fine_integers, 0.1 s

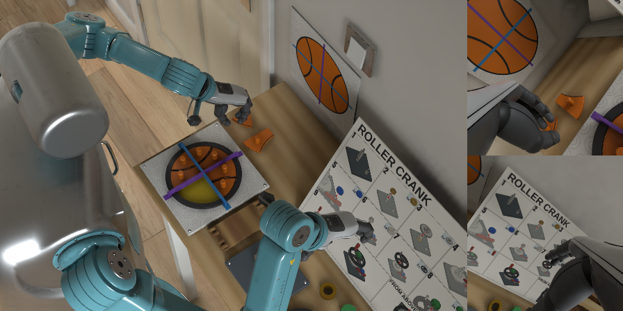R 476 -263 234, 0 0 -100, 100 0 0, 96, tips 15 -12 123, 21 106 124, 4 106 125. L 447 185 59, 0 -1 -100, -100 5 0, 14, tips 15 -32 125, 22 -62 126, 4 -61 125. Camera 130 -782 1576, 16 49 -86, 93 -37 -4
47594,-26320,23424,22209,22214,-2,9600,1502,-1200,12308,2122,10562,12426,404,10631,12533,44717,18532,5932,21621,-22678,78,1449,1532,-3208,12467,2158,-6174,12578,420,-6140,12531

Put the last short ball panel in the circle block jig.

47585,-26319,23429,22209,22217,-2,9600,1500,-1198,12308,2123,10560,12426,403,10630,12534,47574,20681,5495,23169,-21235,-36,1432,1526,-3243,12465,2156,-6181,12577,422,-6154,12531
